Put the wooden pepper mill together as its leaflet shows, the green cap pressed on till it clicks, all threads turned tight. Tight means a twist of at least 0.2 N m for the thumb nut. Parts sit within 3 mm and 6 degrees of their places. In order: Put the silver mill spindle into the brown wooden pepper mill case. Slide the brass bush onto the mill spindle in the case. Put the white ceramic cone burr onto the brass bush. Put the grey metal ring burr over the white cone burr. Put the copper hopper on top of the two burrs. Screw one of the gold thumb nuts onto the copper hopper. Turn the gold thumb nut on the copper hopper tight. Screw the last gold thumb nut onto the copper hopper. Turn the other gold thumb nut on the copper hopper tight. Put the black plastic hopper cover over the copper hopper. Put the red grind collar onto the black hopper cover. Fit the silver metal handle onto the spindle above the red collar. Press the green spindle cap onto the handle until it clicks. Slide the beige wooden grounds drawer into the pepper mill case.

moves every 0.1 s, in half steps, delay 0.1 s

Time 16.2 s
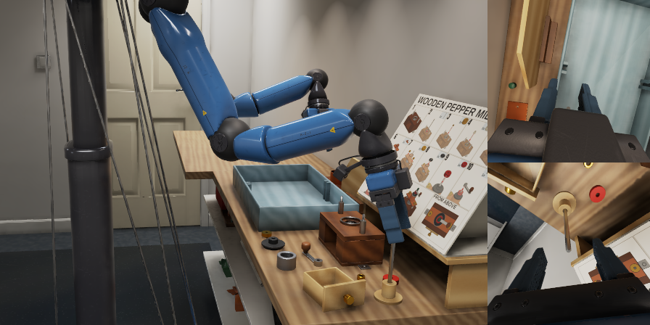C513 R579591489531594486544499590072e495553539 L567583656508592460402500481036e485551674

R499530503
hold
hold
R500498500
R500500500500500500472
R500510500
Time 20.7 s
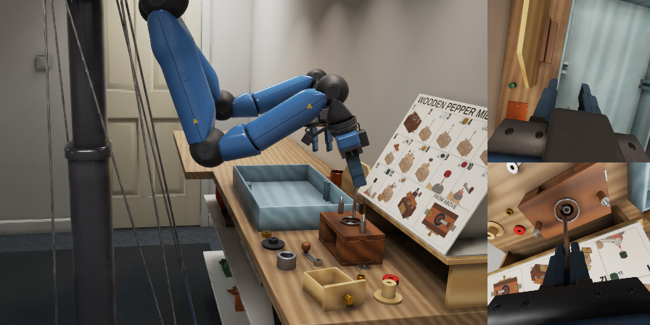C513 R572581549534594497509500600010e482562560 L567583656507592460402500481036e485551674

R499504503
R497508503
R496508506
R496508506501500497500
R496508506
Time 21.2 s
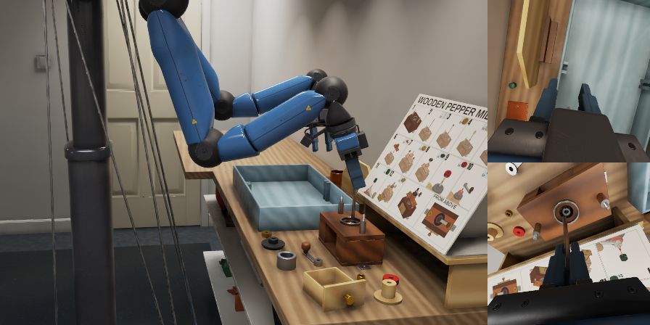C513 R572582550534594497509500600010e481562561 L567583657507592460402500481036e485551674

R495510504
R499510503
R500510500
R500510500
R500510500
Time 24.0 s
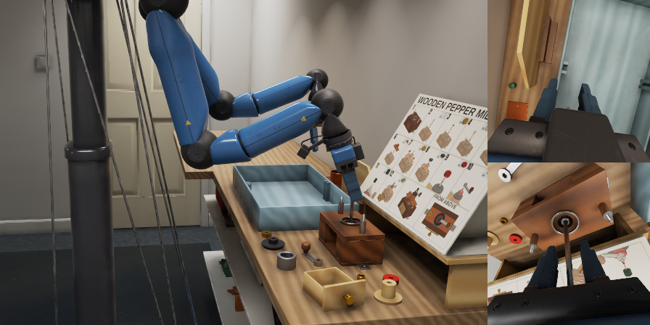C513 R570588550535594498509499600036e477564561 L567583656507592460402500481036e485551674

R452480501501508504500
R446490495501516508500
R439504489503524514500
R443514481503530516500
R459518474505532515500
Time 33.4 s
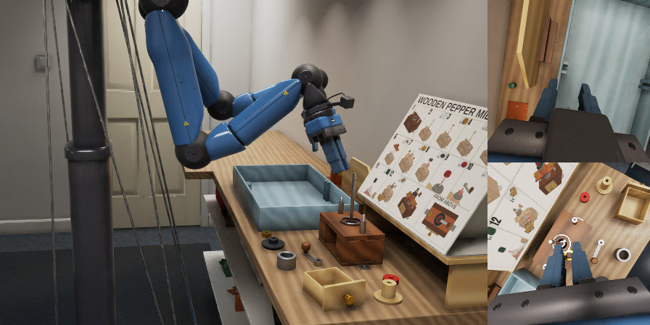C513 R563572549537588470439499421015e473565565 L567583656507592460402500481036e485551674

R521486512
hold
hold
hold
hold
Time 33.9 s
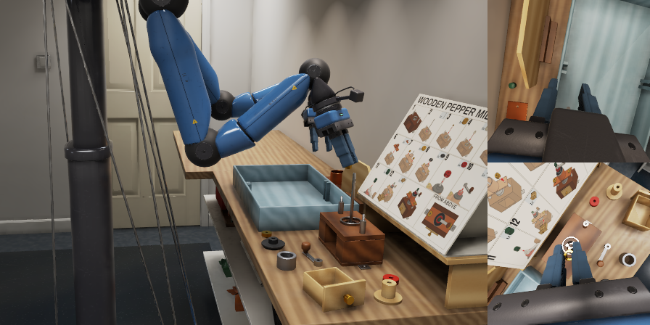C513 R566569551538588472442499418015e479563565 L566583656508592460402500481036e485551674

R504502499
R509502495
R511502494
R509502495500498500500
R507502496499498498500
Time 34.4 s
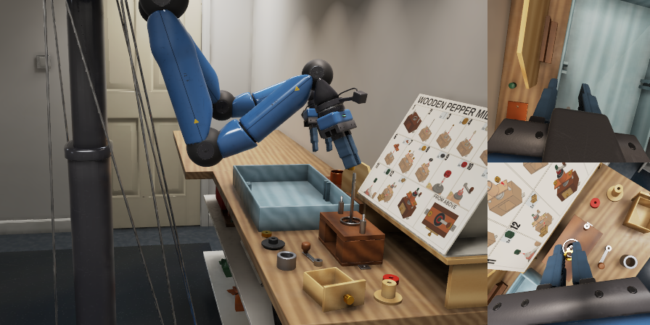C513 R568570550538588472442499418015e480563565 L567583656507592460402500481036e485551674

R509502495
R507504496
R504506499
R500510500
R498512501
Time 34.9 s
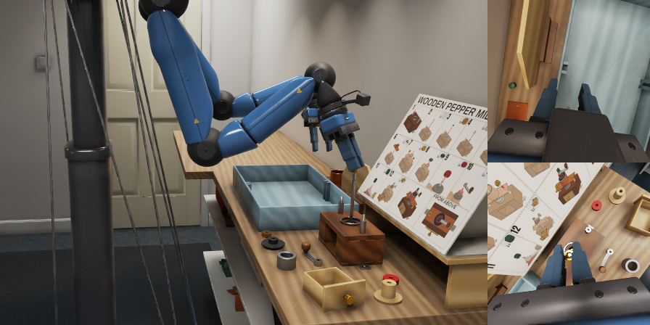C513 R570571550539588472443499418015e480563565 L567583656507592460402500481036e485551674

R498510501
R500510500
R500510500
R500510500
R500510500
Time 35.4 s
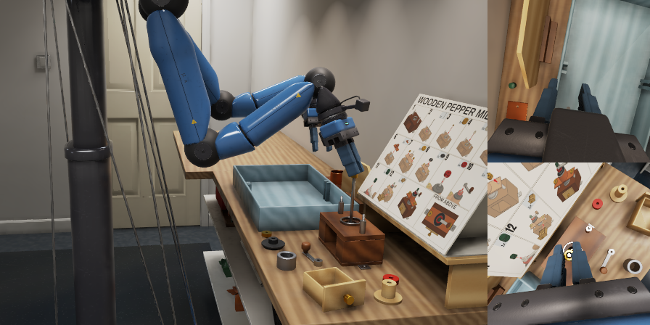C513 R570574550539588472443499418015e479563565 L567583656507592460402500481036e485551674

R498512501
R497510499
R500510500
R500510500
R500508500
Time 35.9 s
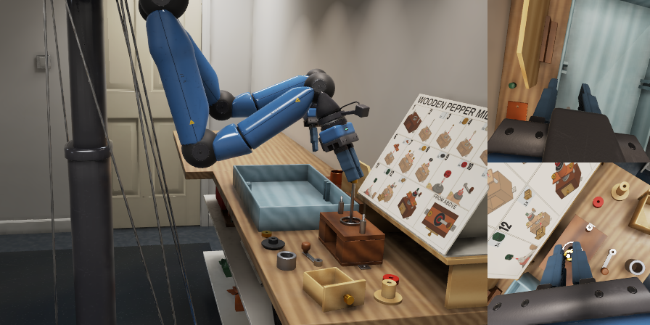C513 R570578550539588472443499418015e477564565 L567583656507592460402500481036e485551674

hold
hold
hold
R498522501
R498544501
R498554501
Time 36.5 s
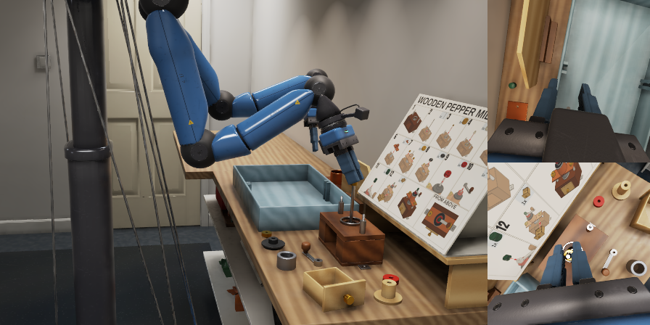C513 R570581550539588472443499418015e476564564 L567583656507592460402500481036e485551674

R500554500
R500556500
R498556501
R498552501
R500546500
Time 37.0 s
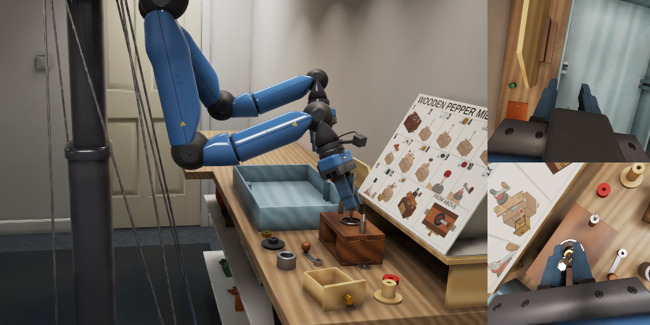C513 R570596550539588472443499418015e470565564 L567583656507592460402500481036e485551674

R500528500
hold
hold
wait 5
R500498500500500500510
R500498500500500500506
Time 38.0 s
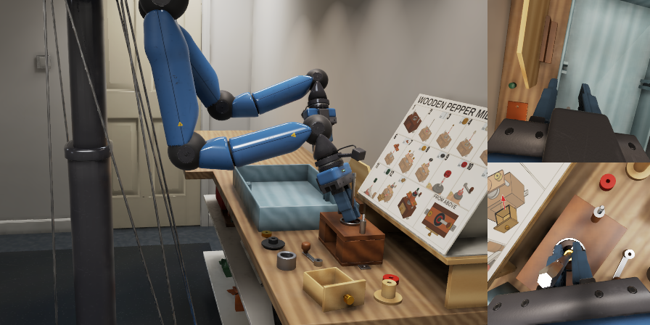C513 R570603550539588472443499418015e469565564 L567583656507592460402500481036e485551674

hold
hold
hold
hold
R498488501
R498470501
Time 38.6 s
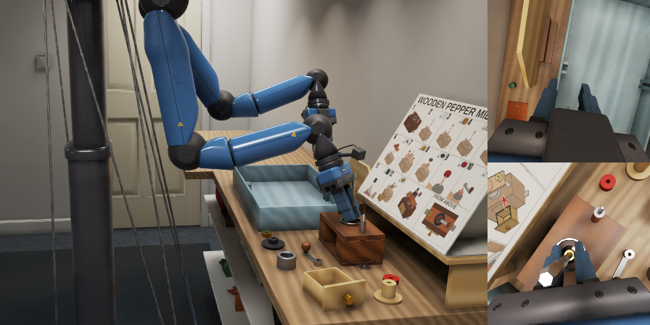C513 R570603550539588472443499418021e469565564 L567583656507592460402500481036e485551674

R493456504
R483452512
R473454520
R464458525
R465466529500500500521
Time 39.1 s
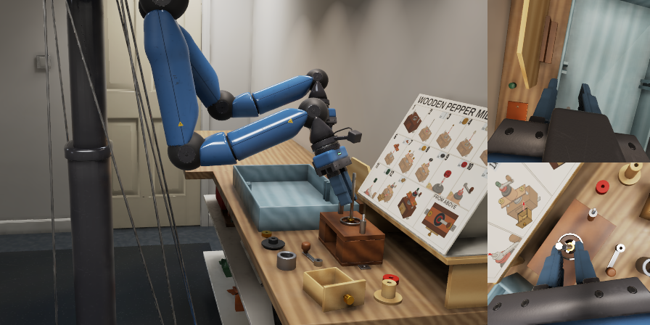C513 R566592552539588473443499418021e468565565 L567583656507592460402500481036e485551674

R475478534
R490490546501498502500
R501502561501496502500
R508510573500494500500
R508514582502492499500
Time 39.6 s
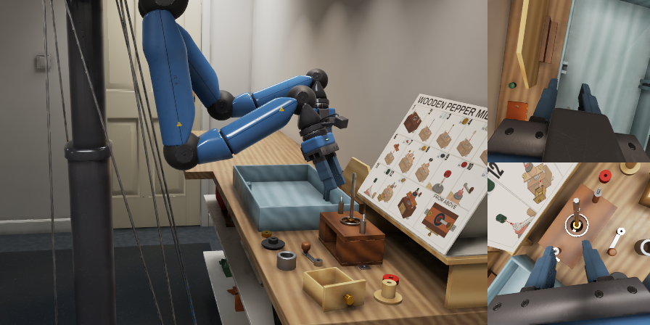C513 R561586564539588473444499417042e466566566 L566583656508592460402500481036e485551674

R507512578502492499500
R506508563
R503504541500496500500
R501502516
hold
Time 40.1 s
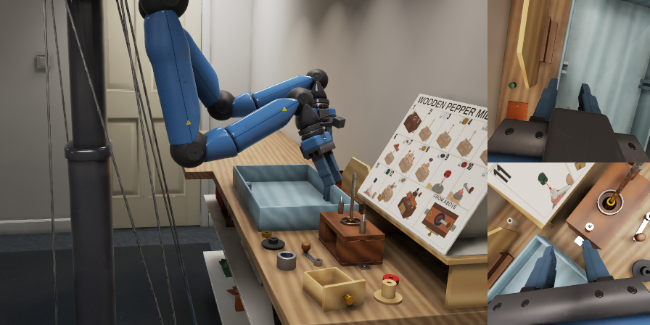C513 R563589582541588475449499414042e469565570 L567583657507592460402500481036e485551674

hold
hold
R498504501 L500504500
R498518501e500518500 L500516500e500518500
R500532500e502534499 L498530501e500534500
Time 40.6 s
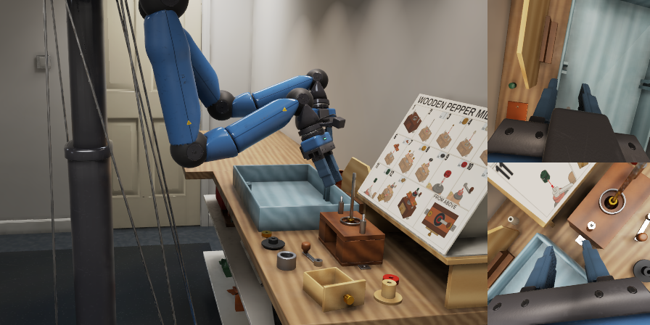C513 R563590582541588476449500414042e469565570 L567583656508592460402500481036e485551674

R500536500e503538501 L500536500e500540500
R502526499e503530501 L502528499e500530500
R500512500 L500514500
hold
hold
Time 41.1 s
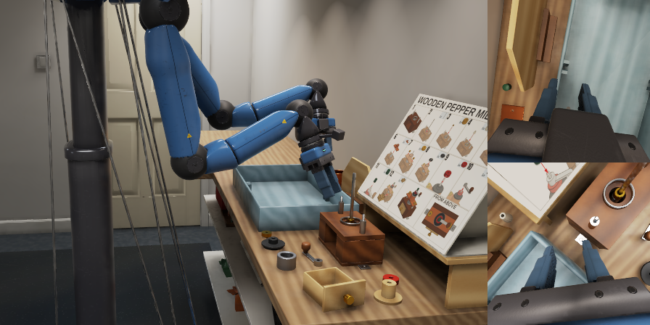C513 R564597582541588476449500414042e469573570 L567591656507592460402500481036e485559674

hold
hold
L516488490500500500514
L535474480
L551464470
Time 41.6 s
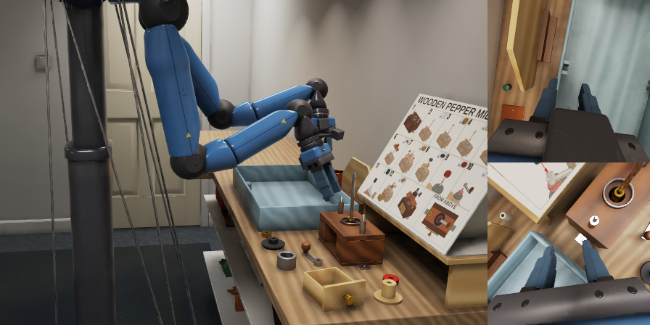C513 R563597583541588476449500414042e469573570 L568590656508591460402500481036e487558674

L561458463500502500500
L566460459
L567468461
R500500500 L556482466
L542494475
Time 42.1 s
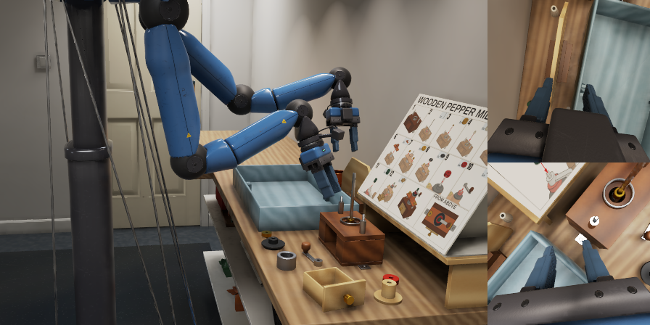C513 R563597582541588476449500414042e469573570 L585580646507592460402500483050e503544670

L523500486
hold
hold
hold
L503514501500500500486
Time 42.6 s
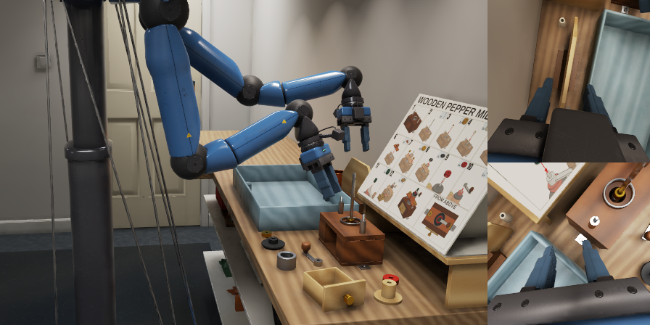C513 R563597583541588476449500414042e469573570 L590579642507592460402500482050e507538668

L504530501
L503536501
L500536500
L500534500
L500528500
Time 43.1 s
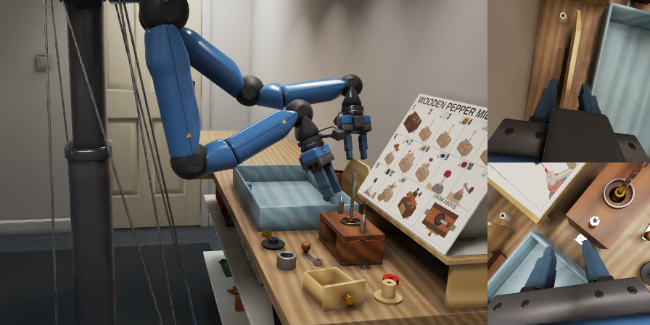C513 R563597583541588476449500414042e469573570 L591587642507591460402500482036e507538668

L500516500
hold
hold
L500498500499500498464
hold
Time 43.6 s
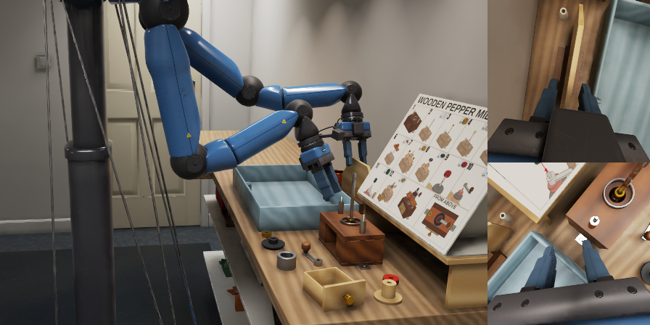C513 R563597583541588476449500414042e469573570 L591591642507591460402500482036e507538668

L498498501500500500500
hold
L500500500
hold
hold
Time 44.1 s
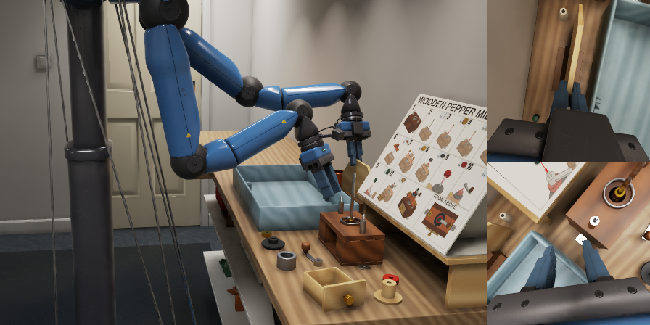C513 R563597583541588476449500414042e469573570 L591591642507591460402500482008e507539668

hold
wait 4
L496500520
L491500543
L489500561
L488500571
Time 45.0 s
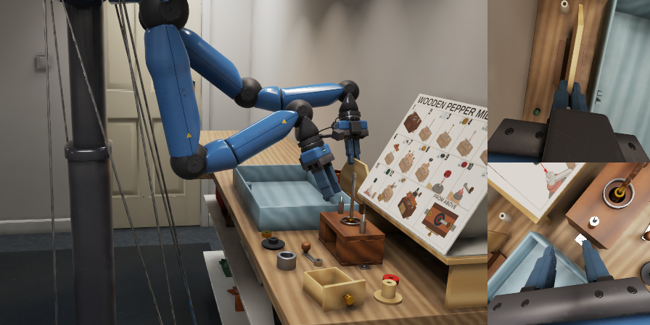C513 R563597582541588476449500414042e469573570 L590591648507591460402500483008e506540670

L487500574
L486500572
L489498561
L493498547
L494498527
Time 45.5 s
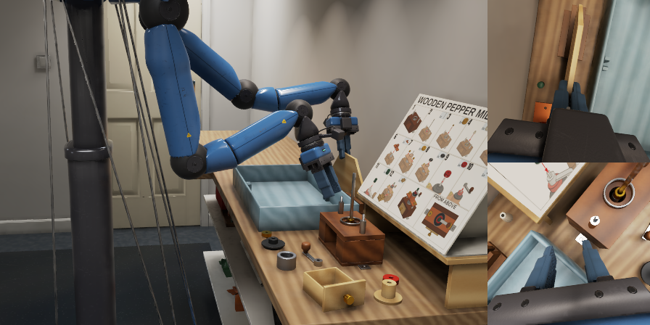C513 R563597583541588476449500414042e469573570 L587591667507591460402500482008e503542679

hold
hold
hold
hold
R516490516500498500500
R533482535502496499500
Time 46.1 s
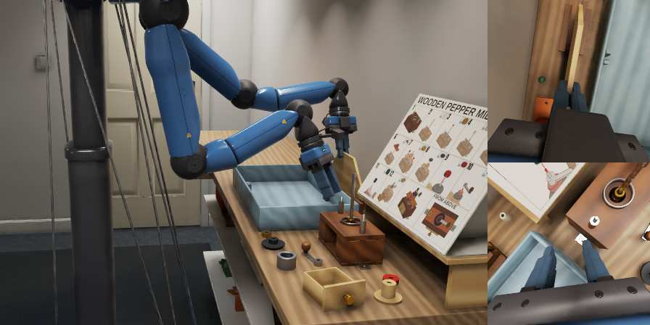C513 R564597583541588476450500414042e469573570 L586591669507591460402500483008e503542681

R552478554503494501500
R567484566501492502500
R574498576500492500500
R577514578500494500500
R577526571
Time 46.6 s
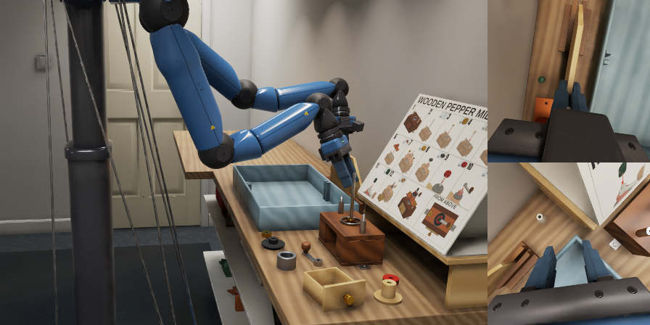C513 R581595600541588479455500411042e485567578 L586591669507591460402500483008e503542681

R575536561502498499500
R569544536
R562546509
R557550481
R552550461
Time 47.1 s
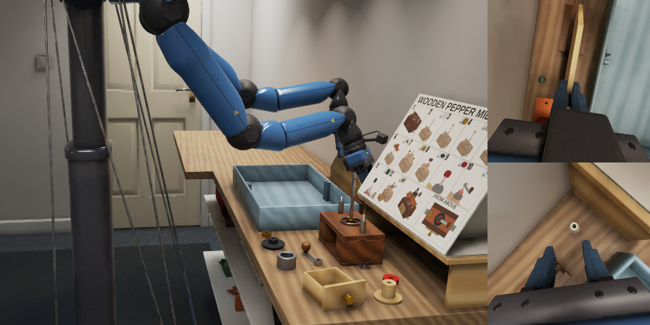C513 R600606610541589479456499410042e503557588 L586591669507591460402500483008e503542681

R540540455
R525528462
R511516477
hold
hold
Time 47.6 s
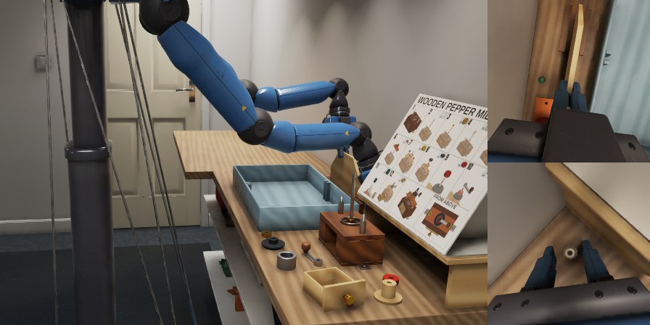C513 R608614602542589480456500410042e510553585 L586591669507591460402500483008e503542681

hold
hold
hold
R502514499
R502526499
R500530500499500498500
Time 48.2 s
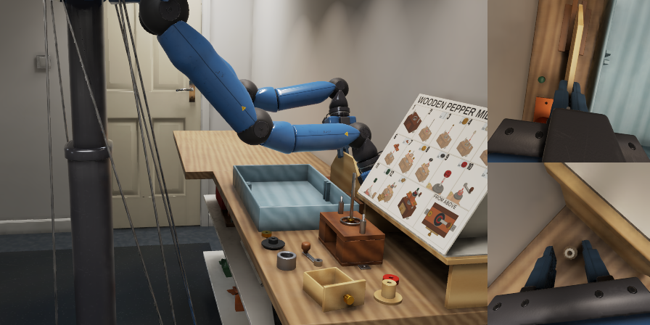C513 R608615602542589480456500410042e510552585 L586591669507591460402500482008e503542681

R500528500
R500516500
R500504500
hold
R500498500500500500460
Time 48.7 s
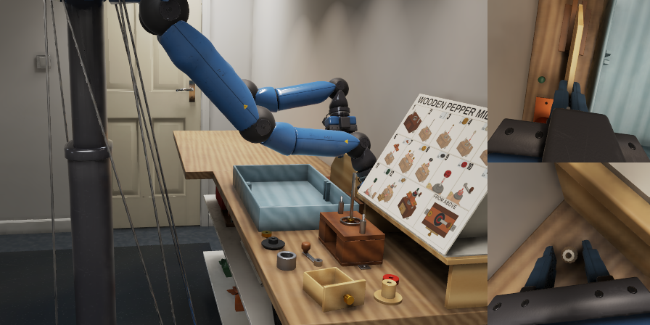C513 R609621602542588479456500410042e511551586 L586591669507591460402500483008e503542681

R500498500500500500460
R500498500500500500460
R498500501500500500465
hold
hold
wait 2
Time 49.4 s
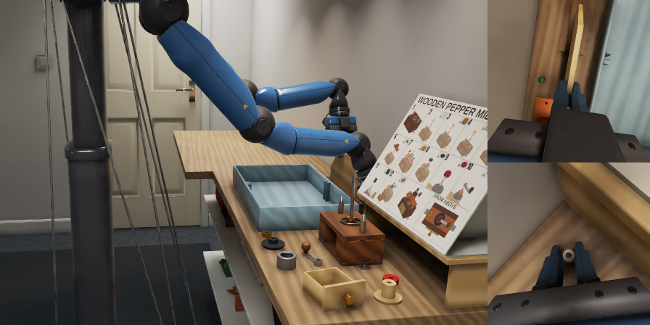C513 R609621602542588479456500410022e511551586 L586591669507591460402500483008e503542681

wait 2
R496476499
R490454501
R475442508500498500500
R454440513
R433438520500498500500
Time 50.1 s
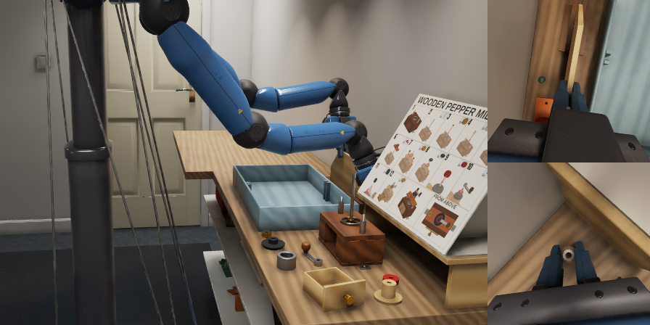C513 R604611603543588480457500410022e507555585 L586591669507591460402500483008e503542681

R418438525498498501500
R406444529498496501500
R401452531
R404460528501496502500
R412464526
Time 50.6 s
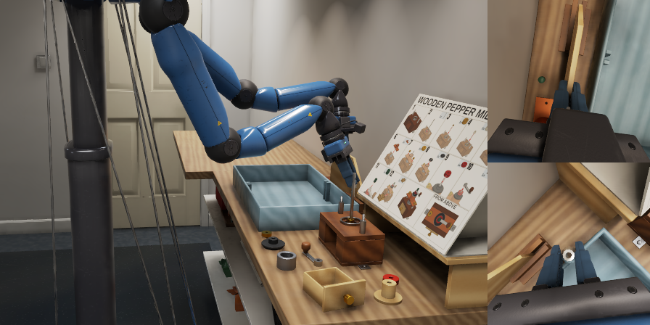C513 R580596611544588481460501409022e489565583 L586591669507591460402500482008e503542681

R427470522498498501500
R447478518498498501500
R472488510
hold
hold
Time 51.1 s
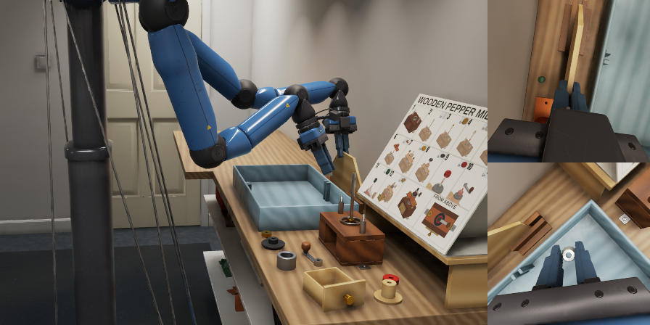C513 R566590615544588482462500408022e480568582 L586591669507591460402500482008e503542681

hold
L503500478
L508500455
L511500437
L512500429
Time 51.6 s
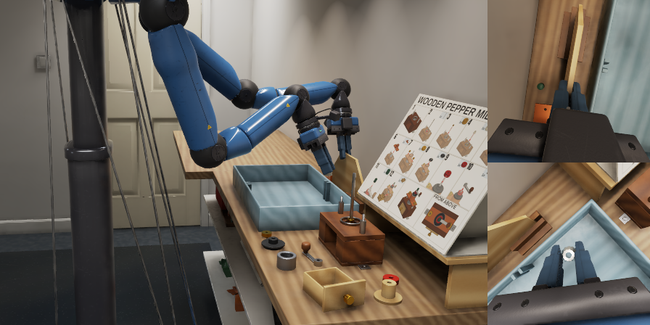C513 R566590615543588482461500408022e480568582 L588591663507591460402500482008e504542678

L513500426
L512500429
L511500437
L507500451
L504500473
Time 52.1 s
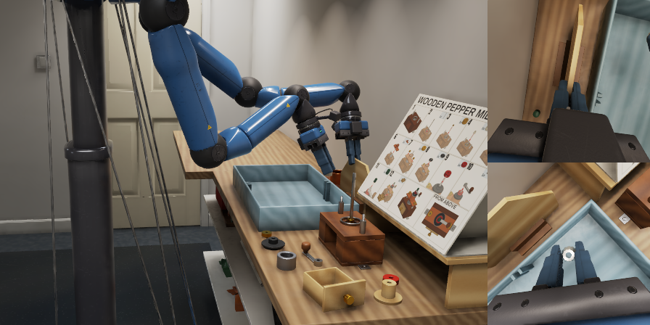C513 R566590615543588482461500408022e480568582 L591591644507591460402500482008e506539670

hold
hold
L500500500
L500500500500500500528
hold
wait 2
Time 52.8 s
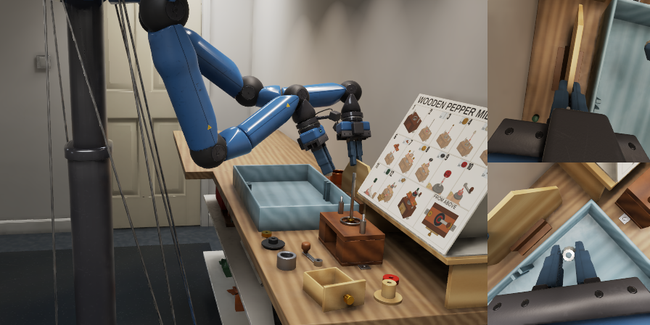C513 R566590615543588482461500408022e480568582 L591591642507591460402500482008e507538668

hold
hold
L500494500
L500476500
L500456500
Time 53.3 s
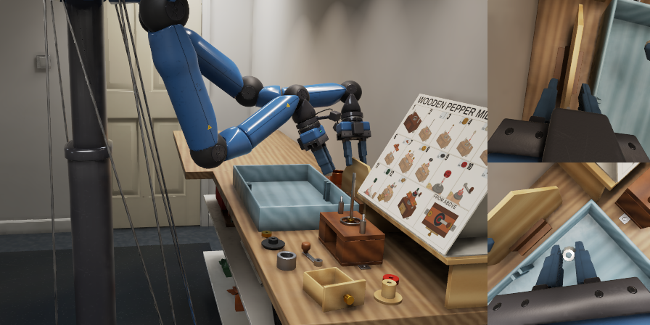C513 R566590615543588482461500408022e480568582 L591590642507591460402500482036e507538668

L497452503
L495460510500500500540
L489478525501492502500
L485496543501480502500
L477510571500468500500
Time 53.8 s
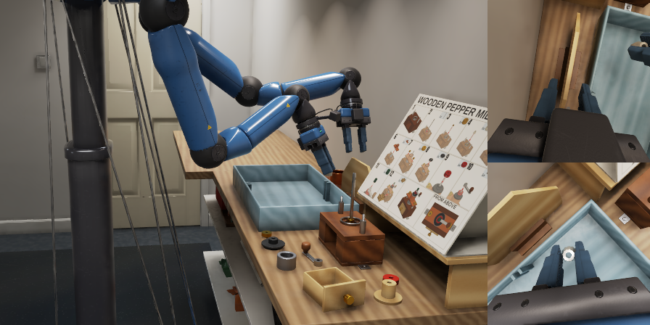C513 R566590615543588482461500408022e480568582 L590580645508592461402500480036e506539669

L468516593500460500500
L462518606501456502500
L461518610501456502500
L463520610503456501500
L462520608503456501500
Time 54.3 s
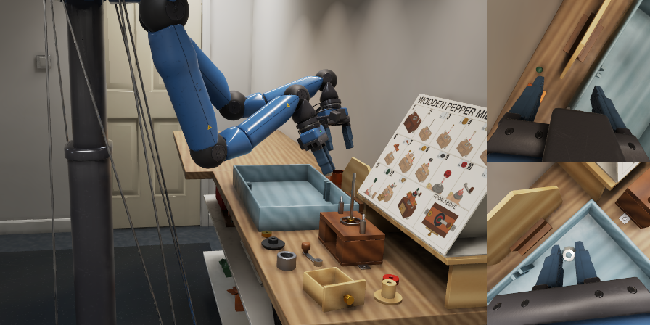C513 R566590615543588482462500408022e480568582 L582584670521592467416500445076e493552679

L462518608501456502500
L463518610501454502500
L463518610503454501500
L461520610503456501500
L459520611501456502500
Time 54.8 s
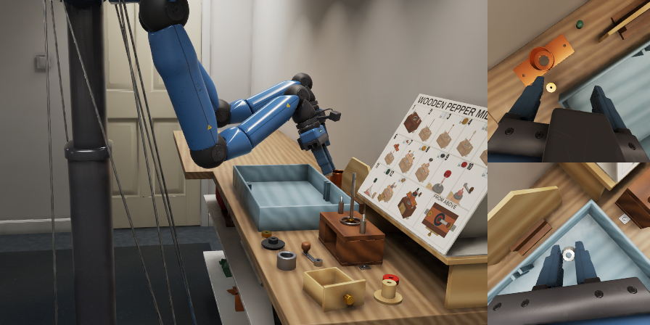C513 R566590615543588482461500408022e480568582 L571590701532592480447500415076e481560687

L459518611501456502500
L459518611503456501500
L461518610503454501500
L459518609501454502500
L459518611501454502500
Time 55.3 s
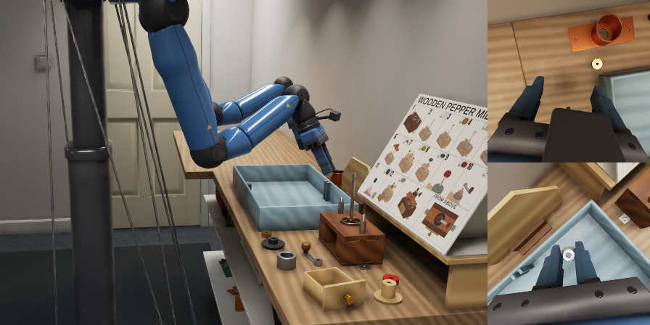C513 R566590615543588482461500408022e480568582 L560595732537593495488500401076e473562694

L459518611501456502500
L457518611501456502500
L457518610501454502500
L457518610501454502500
L459516609501456502500
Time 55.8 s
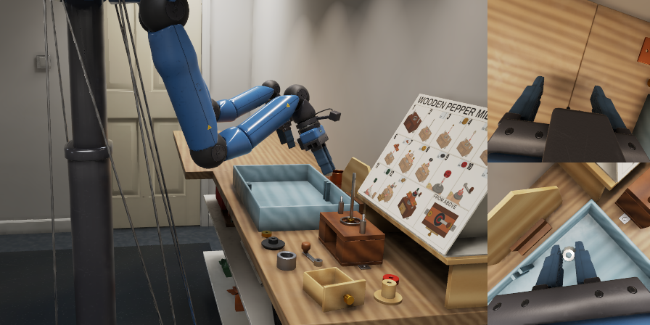C513 R566590615543588482461500408022e480568582 L548601763533594510531499405076e471560703

L459516604501458502500
L462516595503460501500
L469512578503466501500
L483506544500482500500
L494500515500494500500
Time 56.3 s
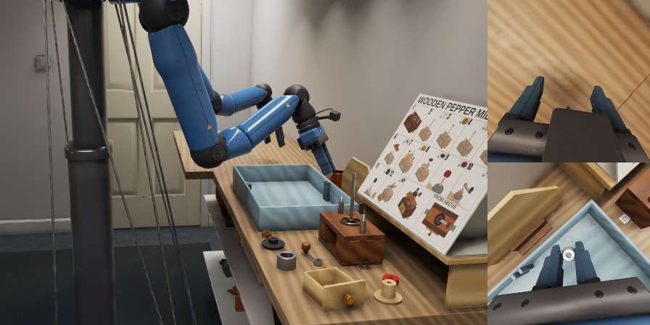C513 R566590615543588482461500408022e480568582 L538605790526594522565500424076e472553715

hold
hold
hold
hold
B499500497
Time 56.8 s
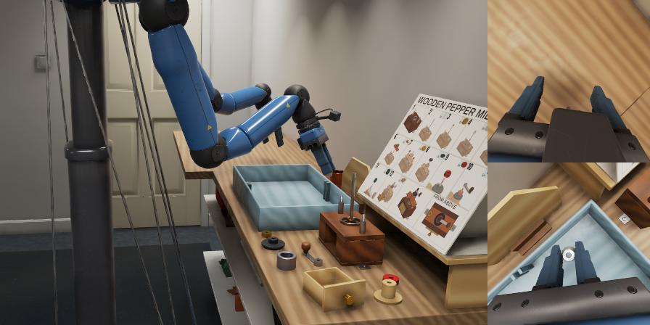C513 R566590615543588482461500408022e480568582 L537605792525594523567500426076e472552716

B497499487
B493498473
B489498459
B485497448
B483497439
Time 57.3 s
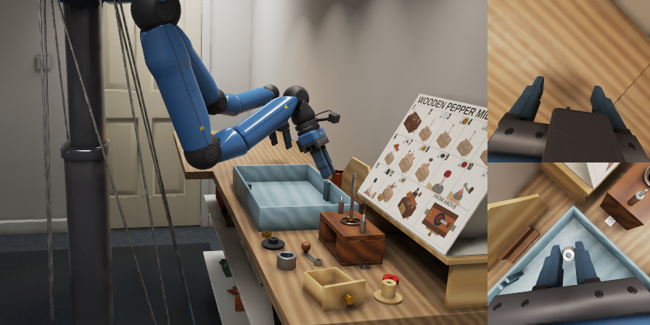C513 R563590603542588478454500411022e475568577 L548606782527594520561500421076e477552711

L497496497 B482497433
B481497429
B481496429
B482497432
B484497438
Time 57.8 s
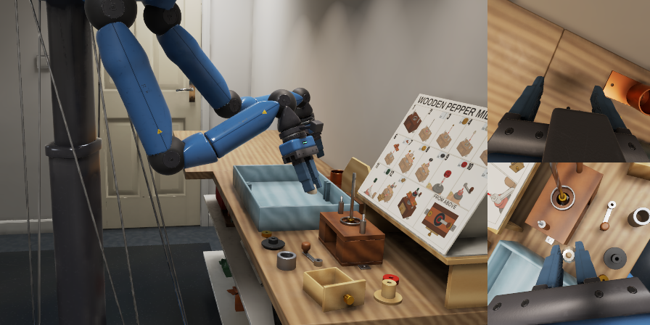C513 R546590565535588469433500426022e454568562 L577605741531594513539500408076e491552691

B486497447
B488498458
B492499471
B496499485
hold
